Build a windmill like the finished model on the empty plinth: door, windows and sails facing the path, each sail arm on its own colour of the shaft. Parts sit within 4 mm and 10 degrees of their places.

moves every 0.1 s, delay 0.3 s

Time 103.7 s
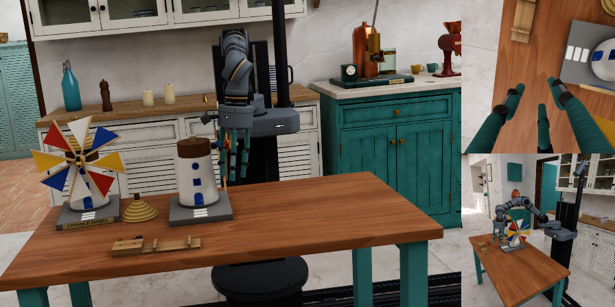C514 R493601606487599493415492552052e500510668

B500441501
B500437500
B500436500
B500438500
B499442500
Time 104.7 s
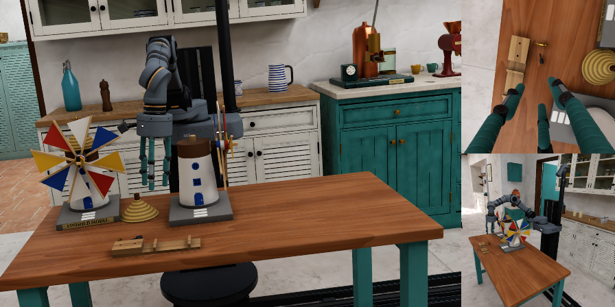C514 R434601600488599493415493552052e442511662

hold
hold
hold
hold
hold
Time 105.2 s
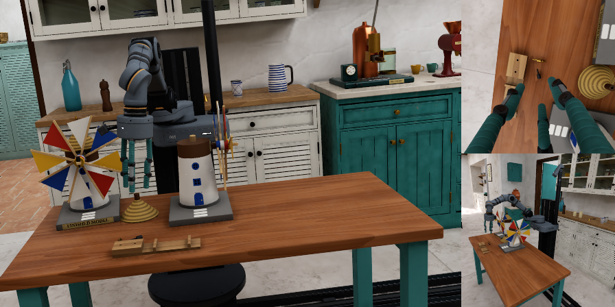C514 R424601599488599493415493552052e431510660

hold
hold
R501510500
R501522501
R501536501
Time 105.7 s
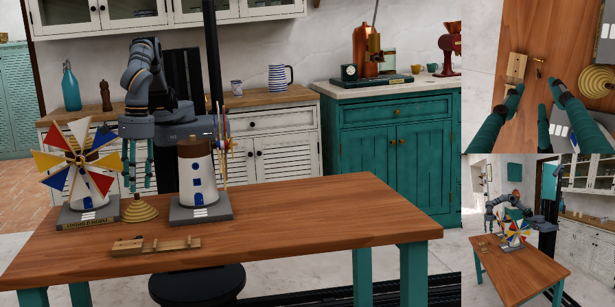C514 R424601599487599493415493552052e431510660

R501545500
R501547500
R500543500
R499532500
R499521499
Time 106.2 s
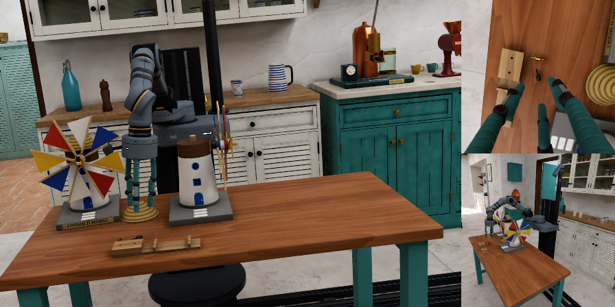C514 R425618599487599494415492552052e431515657

R500510500
hold
hold
hold
hold
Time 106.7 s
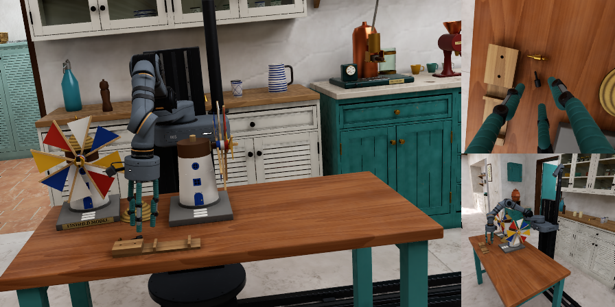C514 R424631599487599493415493552052e431523652

hold
hold
R501500500
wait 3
R500504500500500499476
R500509500
R499512500500501500500
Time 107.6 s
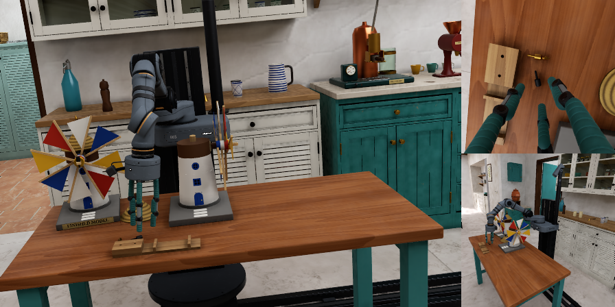C514 R425631599487599493415493552052e432523652

R499512500
R500511500
R500509500
R500507500
R500505499
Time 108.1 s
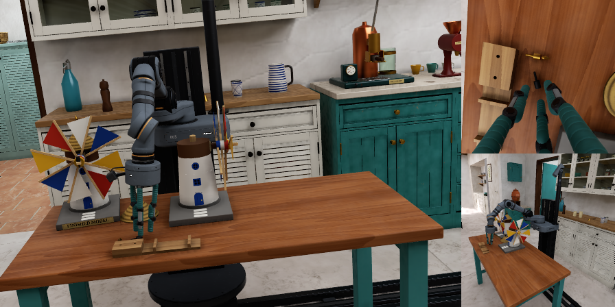C514 R424635599488599493415493552029e431525650

R500503499
R500502500
hold
R500502500500500500483
hold
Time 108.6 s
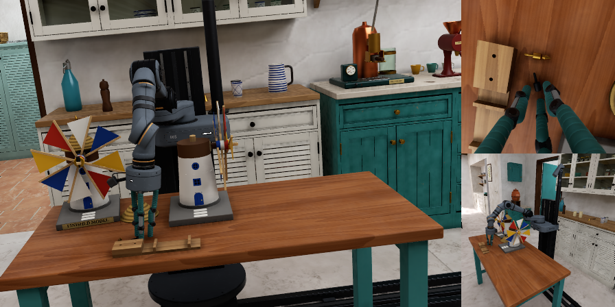C514 R424639599488599493415493552028e431528649

hold
hold
R499500500
hold
R500500500500500500495
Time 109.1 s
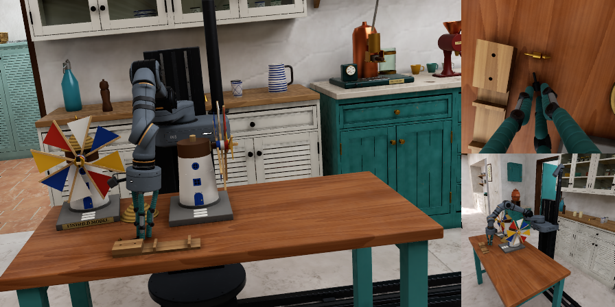C514 R425639599488599493415493552016e431528649

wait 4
R500489501
R501477502
R504462507
R506450512500503501500
R508441515499510503500
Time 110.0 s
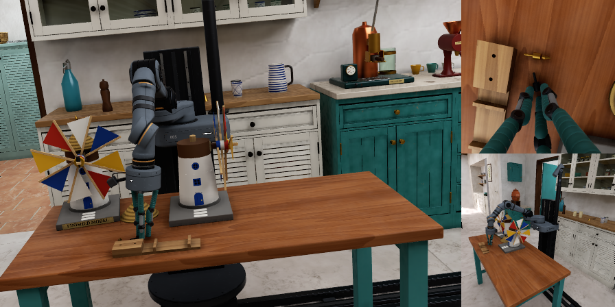C514 R424637599488599493415493552016e431526650

R509438516497517506500
R508437516494526508500
R508437517491533510500
R508436517488537511500
R509437517485538512500
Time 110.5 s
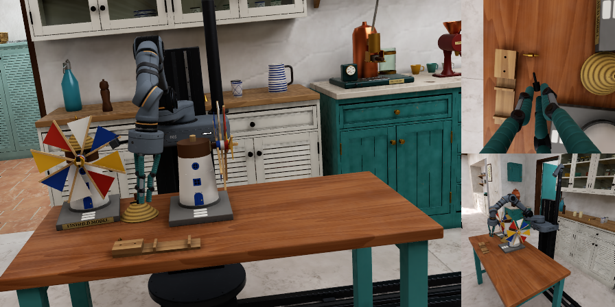C514 R428610605483598491423493564016e435508663

R512437518483537511500
R516438519481536511500
R520441520479535511500
R525443521477534510500
R530446522474533510500
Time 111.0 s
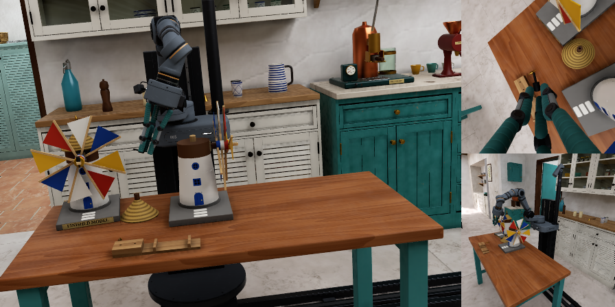C514 R433575615459590485479506598016e447495681

R535449524473532510500
R542456525471530509500
R547463526469529509500
R551470527468527509500
R555477529467525508500
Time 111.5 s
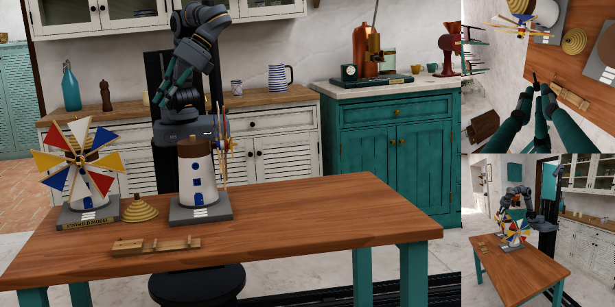C514 R447544627436574480533550580016e464491692

R557489531465523508500
R555502532464521508500e563518520
R549518530464518507500e560521522
R542530528465515507500e551524518
R532539523466512506500e543526512
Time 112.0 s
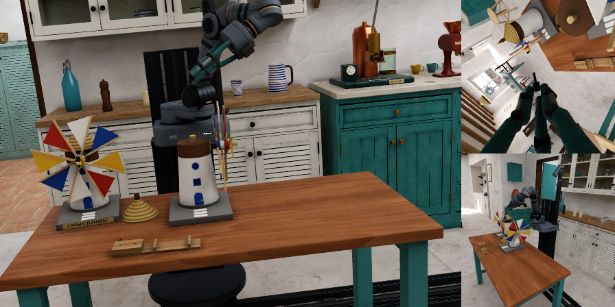C514 R474530643418552477550585515016e492496700

R524545518467511504500e536529504
R519550514467509504500
R515554511469507504500
R510555508476504502500
R506552505483502500500
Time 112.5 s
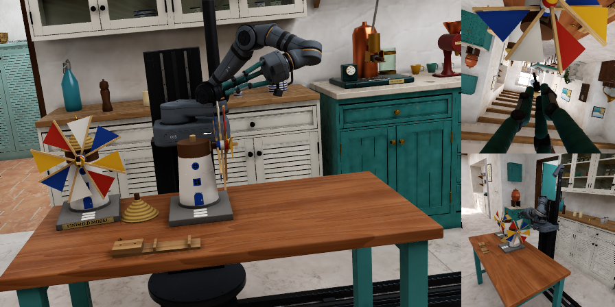C514 R494547658406526477535577446016e518510708

R503540502490501499500
R501527500
R500513500
R500503500500500499500
hold
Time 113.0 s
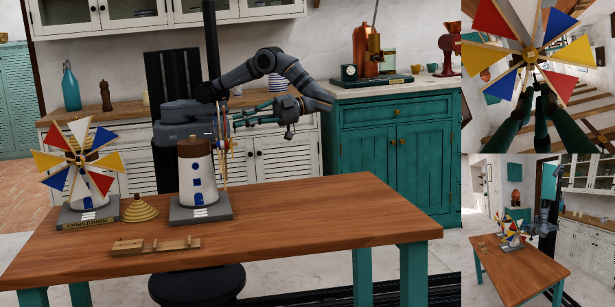C514 R499575662403511476526550417016e531530704

hold
R498501499
R496503499501500501500
R496504499
R499505499501500500500
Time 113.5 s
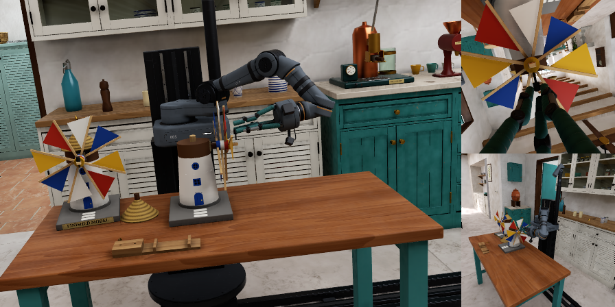C514 R499578662404512476526550417016e532532704

R500505500
R500505501
R501506500
R501506500
R501506500
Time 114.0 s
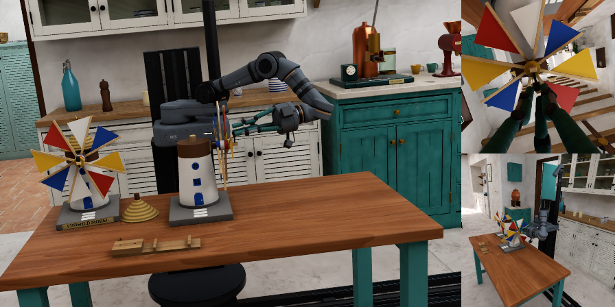C514 R498580662403512477526551418016e532533703

R500507500
R500506500
R500504500
R500502500
hold
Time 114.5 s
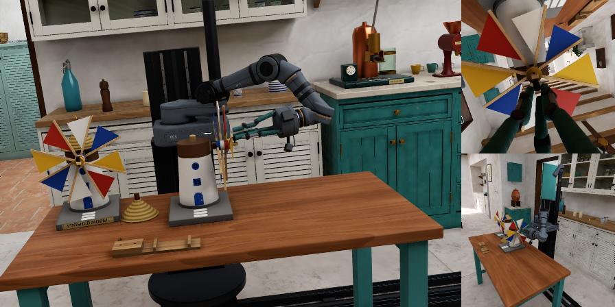C514 R498584662403511477526551418016e533535702

hold
R501500500500500500512
hold
R500500500
hold
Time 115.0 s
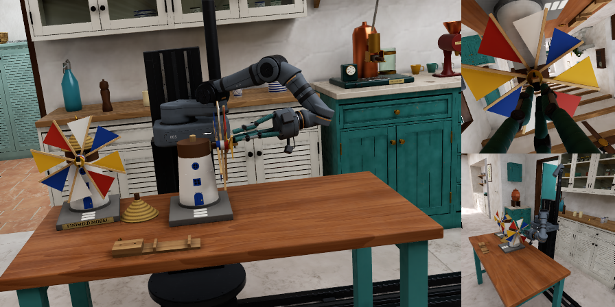C514 R498585662403512477526551418016e533536702

hold
hold
R511499502
R521496504500500500518
R520489503501500499500
R514478499504499498500
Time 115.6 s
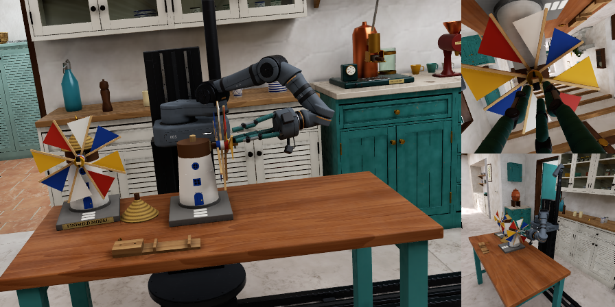C514 R498585662403512477526551418028e533536702

R508462494513498492500
R504449491522496485500
R497443490528493481500
R489443490531489479500
R476450493531486478500
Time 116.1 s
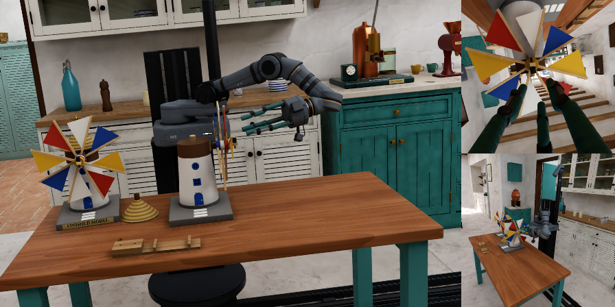C514 R507575662405520476531557424046e533531705

R463459496529483477500
R451471499527481477500
R446483501525479477500
R445499502522478477500
R449513503519477476500
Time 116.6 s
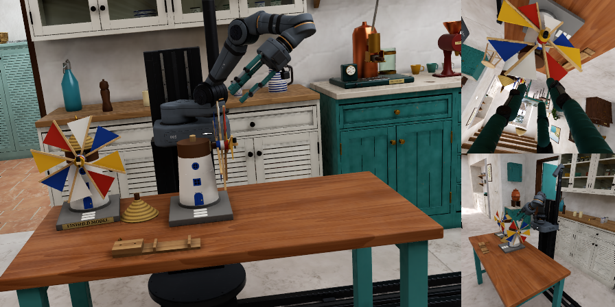C514 R498546657428567482569567473046e506500708

R458530503516475475500e447490518
R468542502513475475500
R478548501510477478500
R484548499507481481500
R490539500503489488500
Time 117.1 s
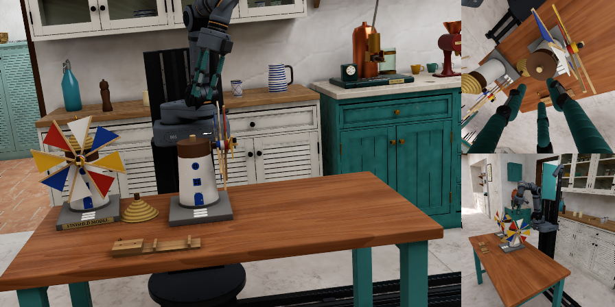C514 R470549657471595493590530532046e469487717

R495526501501495495500
R500513501
hold
hold
hold
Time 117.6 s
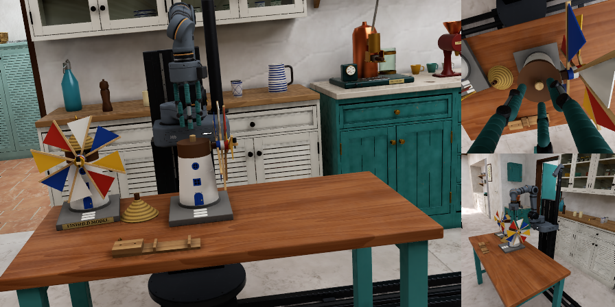C514 R461571658500600500581500559046e457486715

R501505499499500500489
R502511498
R501514499
R500514500
R500513500
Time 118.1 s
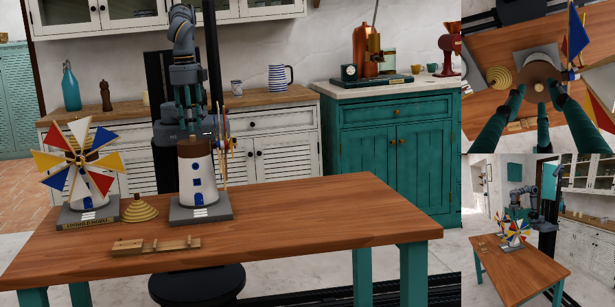C514 R462573657500600500581500559045e457486715

R500510500
R500506500
R500503500
R500502500
hold
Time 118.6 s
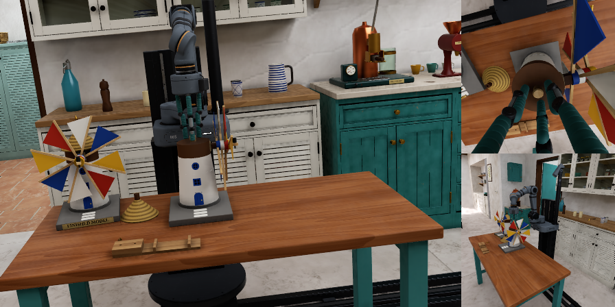C514 R462580657500600500581500559035e458486713

hold
R500500500500500500478
hold
hold
hold
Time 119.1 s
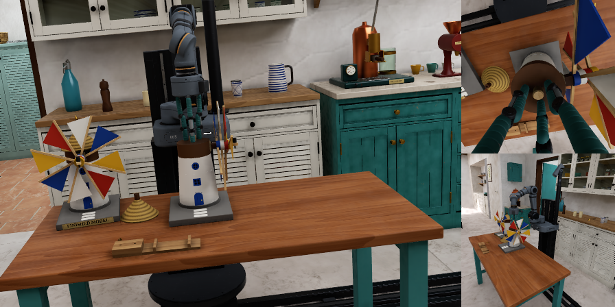C514 R462581657500600500581500559035e458486712

hold
hold
hold
hold
R500498500
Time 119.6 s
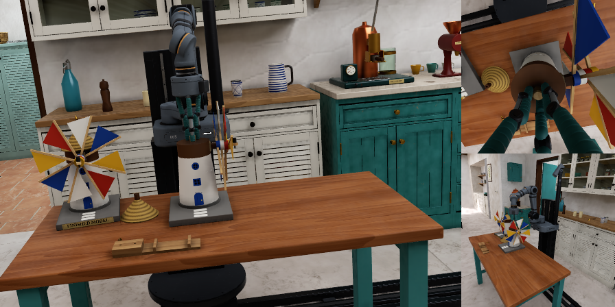C514 R462581657500600500581500559019e458486712

hold
R500498500500504500500
R500498500500508500500
R500498500500515500500
R500499500500523499500
R500499500500529499500
R500499500500532500500
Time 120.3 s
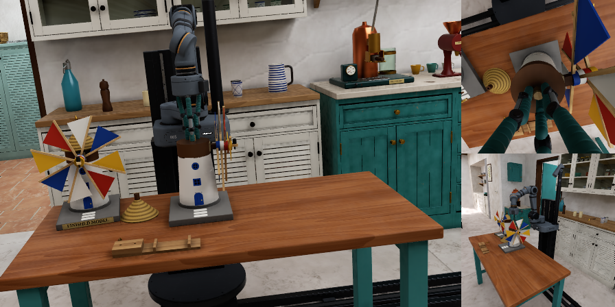C514 R462581657499600500584501554019e458486712

R500499500500534500500
R500499500499534500500
R500499500499534500500
R500499501500533500500
R500499500500534500500
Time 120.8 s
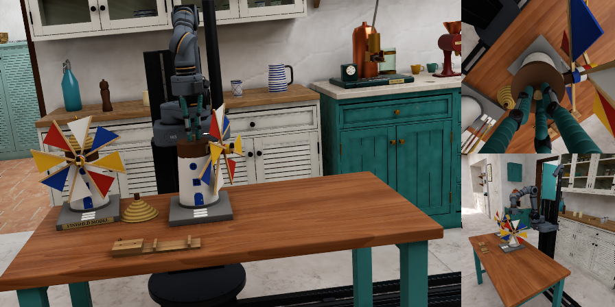C514 R462581657500600500600500502019e460487712

R500499500500534500500
R500499500500530500500
R500499500499525500500
R500499500499518500500
R500499501500511500500
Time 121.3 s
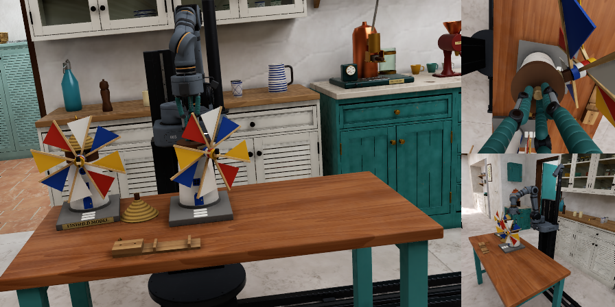C514 R462581657500600500581501441019e463487712

R500499500500505500500
hold
hold
hold
hold
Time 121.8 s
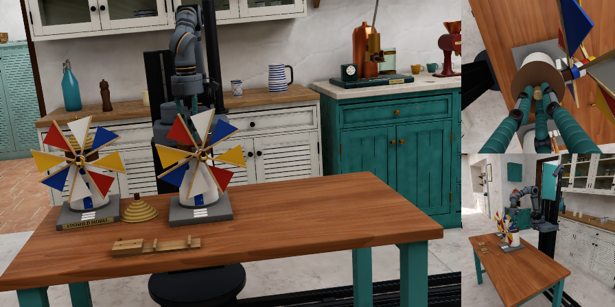C514 R462581657499600500560501420019e464487712

R500500500
R500501500
hold
R500501500
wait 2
R500501500500500500515
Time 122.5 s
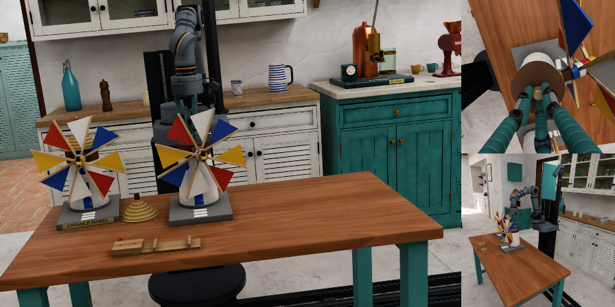C514 R462581657500600500560500420019e464487712

hold
hold
R500500500
hold
hold
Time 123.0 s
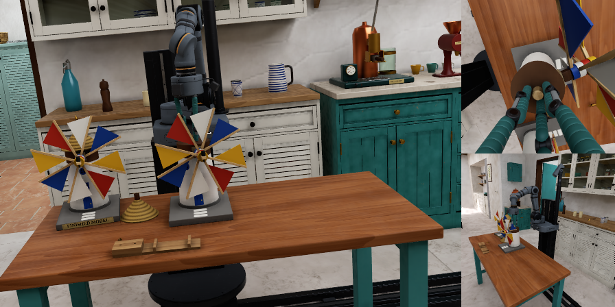C514 R462581657500600500560500420030e464487713

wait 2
R500500500500497500540
R500500500500493500540
R500500500500487500540
R500500500500482500540
R500500500500479500540
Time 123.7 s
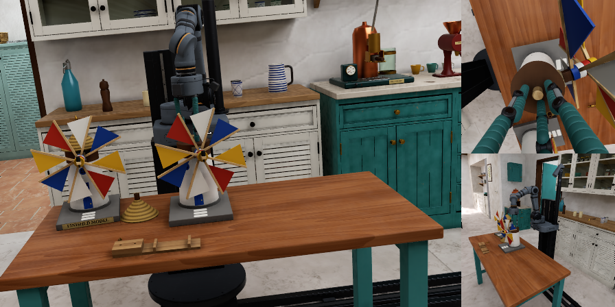C514 R462581657500600500563500422038e464487712

R500500500500478500540
R500500501501478500540
R500500501501478499540
R500500500500479499537
R500500500500481500500e501500500
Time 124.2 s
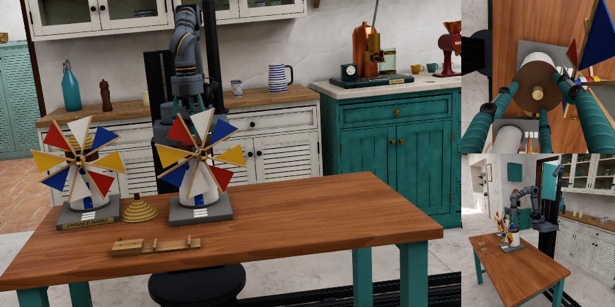C514 R462581657499600500586500450080e462487713

R500500500500486500500
R500500500500491500517
R499500500500496500500
R500501500500499500500
R501508500
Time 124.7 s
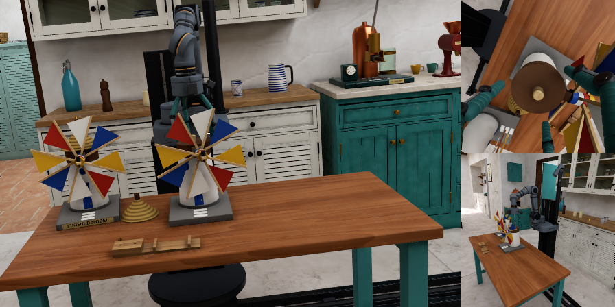C514 R462581657500600500598500481124e462487712

R500516500
R500524500
R500529500
R500529500
R500526500
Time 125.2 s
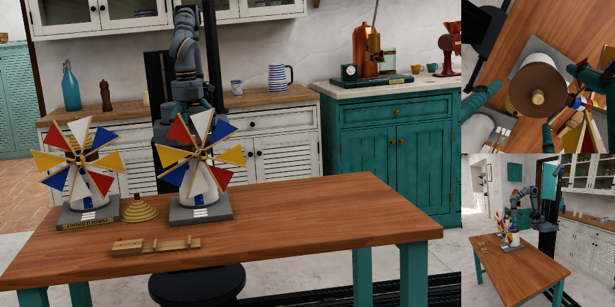C514 R462586657500600500599500484128e462487711

R500520500
R500513500
R500507500
R500503500500500500476
hold
